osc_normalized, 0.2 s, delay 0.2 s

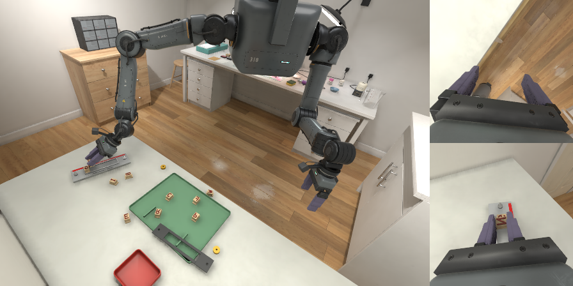R 264 -771 870, 38 -71 -59, -83 -54 12, 25. L 520 125 977, 8 -12 -99, -98 19 -10, 94. Base. Camera 973 -303 1580, -77 10 -63, 5 99 10

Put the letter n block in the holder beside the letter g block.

[0.001, 0.001, -0.015, 0.000, 0.000, 0.000, 0.55, 0.000, 0.000, 0.000, 0.000, 0.000, 0.000, -1.00, 0.000, 0.000, 0.000]
